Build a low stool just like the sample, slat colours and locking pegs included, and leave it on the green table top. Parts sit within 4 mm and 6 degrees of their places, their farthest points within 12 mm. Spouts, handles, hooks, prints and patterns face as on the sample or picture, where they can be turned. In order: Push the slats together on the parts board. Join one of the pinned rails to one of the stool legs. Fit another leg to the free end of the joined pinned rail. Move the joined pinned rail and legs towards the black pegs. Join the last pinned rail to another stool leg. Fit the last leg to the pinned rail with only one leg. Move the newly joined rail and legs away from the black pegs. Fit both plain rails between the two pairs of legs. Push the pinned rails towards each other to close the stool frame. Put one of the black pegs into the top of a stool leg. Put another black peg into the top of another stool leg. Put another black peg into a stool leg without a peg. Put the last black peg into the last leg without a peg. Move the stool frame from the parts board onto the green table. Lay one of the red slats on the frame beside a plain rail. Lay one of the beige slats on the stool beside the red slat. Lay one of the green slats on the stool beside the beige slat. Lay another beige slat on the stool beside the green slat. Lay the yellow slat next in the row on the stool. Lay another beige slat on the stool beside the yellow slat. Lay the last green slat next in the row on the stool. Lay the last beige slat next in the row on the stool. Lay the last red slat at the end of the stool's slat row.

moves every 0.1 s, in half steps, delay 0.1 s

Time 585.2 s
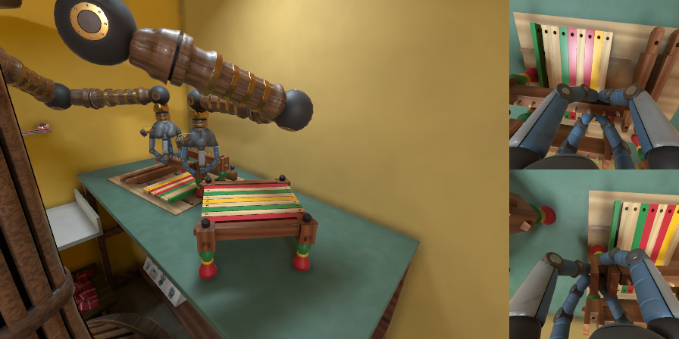C521 R450594490500600500478500598030t500480670i535493677m492530674r483496670e527520420 L407593520507600497404506473026t500525676i516513672m491479675r477491676e298527516

Rm522470481r509509495 L498448501t500515502i522492505m504484503r484505502
Rt500504498i459510474m521468480 L497436506t500521502i528491506m507478504r478507503
Rt500502500i462517476m516467479r507505497 L494442538500504500500t500517502i523492505m506480503r481506503e503460517
Ri464522477m511466479r505502497 L490456572501506502500t500508500m504487501e505456518
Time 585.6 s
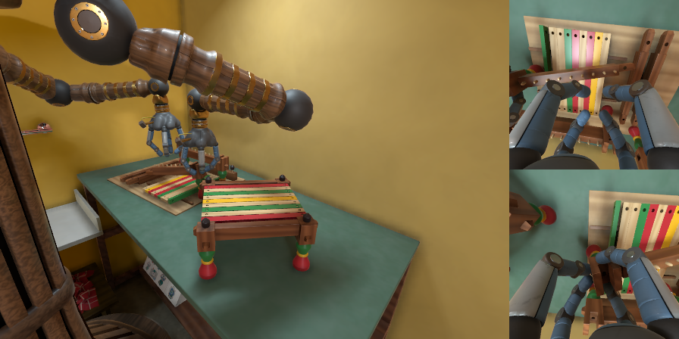C521 R450593490501600500478500597031t500482669i531484674m501532676r487500668e527520420 L407582522507600497404506474062t500543678i539504677m496462678r460497678e298520519

Ri465525477m509467480r504500498 L487476599501506502500t500502501i506498501m502493501e508464514
Rt500501500i465526477m509466479 L484492612501508502500i503499500r498501500e513472511
Ri465527478m508465479r504499498 L483498617502508503500i502499500e517474511
Ri465527477m509465478 L483500617504508503500m501499500e525474511
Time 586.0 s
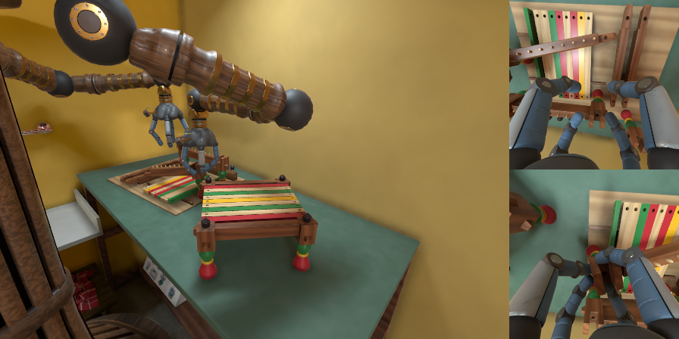C521 R450593490501600500478500597031t500482669i531485675m500533676r486500669e527520420 L404578545505600497402504480076t500548679i548501678m499452679r452500679e301513522

Rt500500501i465528477r504499497 L485500616504508503500e531474510
Rm512465477 L485498616504508503500e537476509
Rt500499501i466527477 L485500616505508502500e545472511
Rt500499500m515466478r503501499 L484500614505508502500
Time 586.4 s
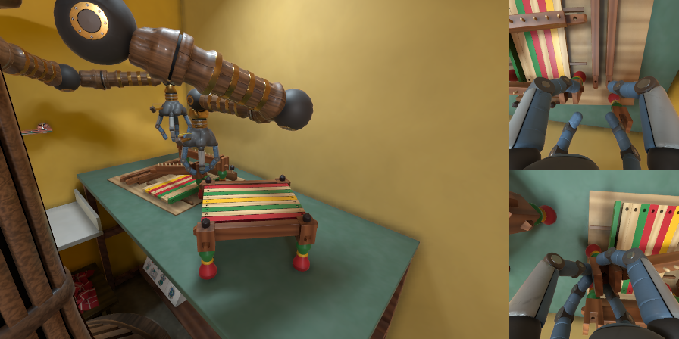C521 R450593490501600500478500597031t500482670i530489675m494532676r486497669e527520420 L401578572502600497401502486077t500548679i548500678m500452679r452500679e308507524

Ri466526477r502501499 L485498605505508504500
Rm517465478 L487498592505506504500
Rm517465477 L490500565505504502500
Rr502501499 L494500538
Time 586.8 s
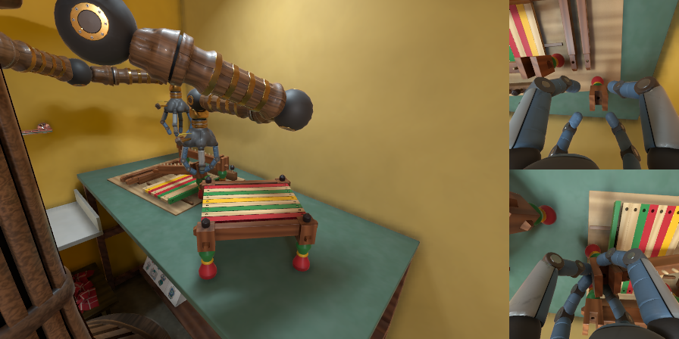C521 R450593490500600500478500597032t500481670i530489674m493532676r486497669e527520420 L398578594500600498400500492077t500548679i548500678m500452679r452500679e321503525

Ri467527477m518465477 L495498516504502500500
hold
Ri467527478r501501500
Rm518465476 L496500497
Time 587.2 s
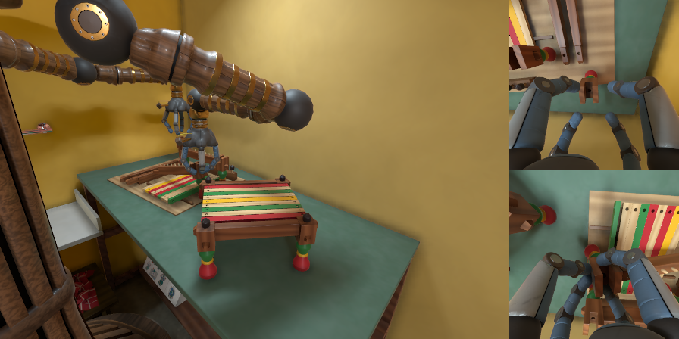C521 R450593490500600500478500597032t500481670i530489674m494532676r486497669e527520420 L398578598500600500400500493077t500548679i548500678m500452679r452500679e322502525

hold
Rm519464476
L500498496
hold
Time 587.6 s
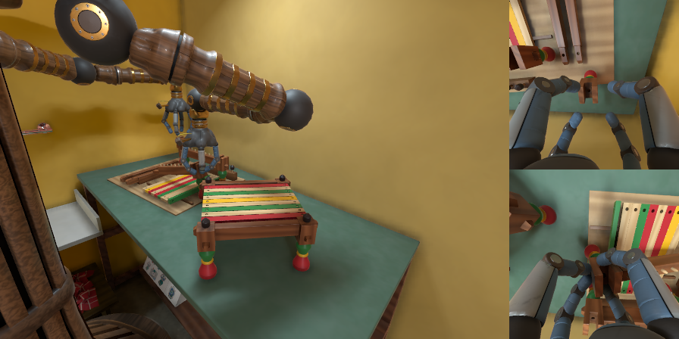C521 R450593490500600500478500597032t500481670i530489674m494532675r486497669e527520420 L398578598500600500400500493077t500548679i548500678m500452679r452500679e322502525

Rm519464475r500501500
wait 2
L497508499
Rr500501501 L497520499500502500500
Rt500499501 L499528498
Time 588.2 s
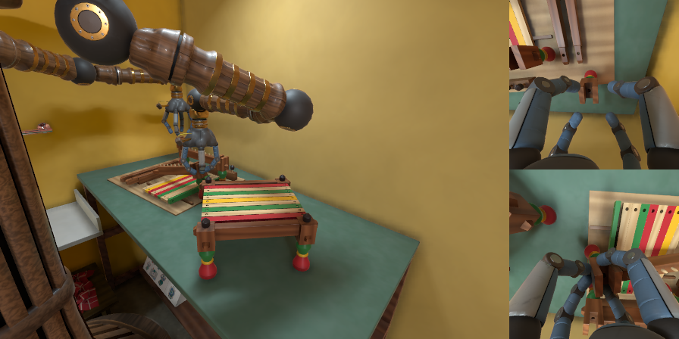C521 R450593490501600500478500597032t500481670i530489674m494532675r485497669e527520420 L398580598500600500400500493077t500548679i548500678m500452679r452500679e322503525

L499534498500502500500e524510498
L497534499
L497530499
L498530497
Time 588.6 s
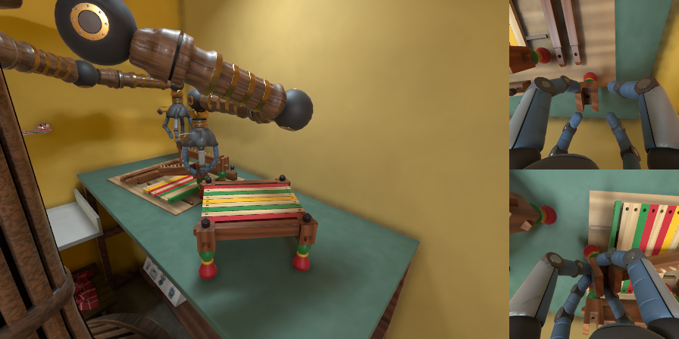C521 R450593490501600500478500597033t500480670i530489674m494532675r485497669e527520420 L398587598500600500400500494077t500548679i548500678m500452679r452500679e324506524

L498528497
Rt500501500r499502501 L498524497
Ri468527479 L498518497
L499508498
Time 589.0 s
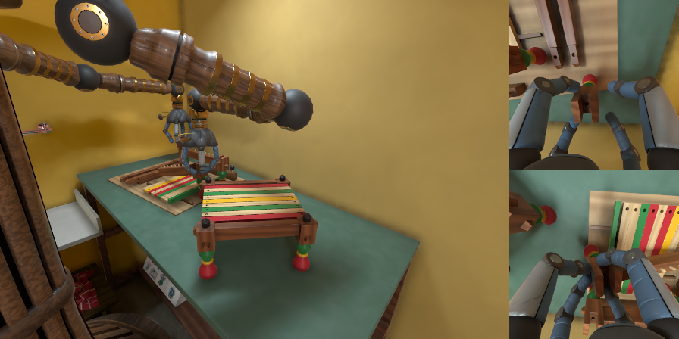C521 R450593490501600500478500597033t500480671i530489674m494532675r485497669e527520420 L398593598500600500400500494077t500548679i548500678m500452679r452500679e325509523

hold
Rm519463474 L496498497
hold
Rt500500499
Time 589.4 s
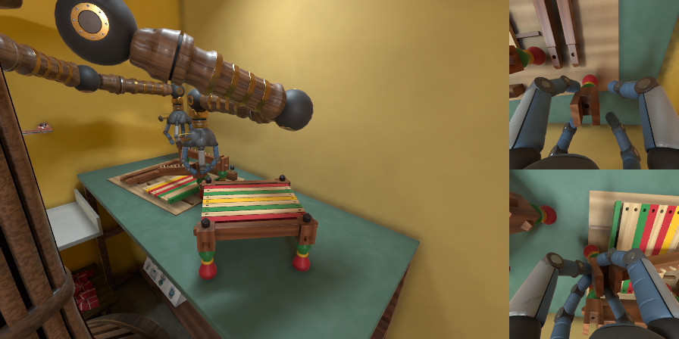C521 R450593490501600500478500597032t500480671i530489674m494532675r485497669e527520420 L398594598500600500400500494077t500548679i548500678m500452679r452500679e325510523

hold
R501494497501502502500 Lt500494500i495500500m500506500r505500500
R504488495503502505500 Lt500488500i490500500m500511500r511500500
R507482492506502506500 Lt500487500i489500500m500512500r512500500
R509476491507502508500t500500501m518463474 Lt500487499m500504500r512500500
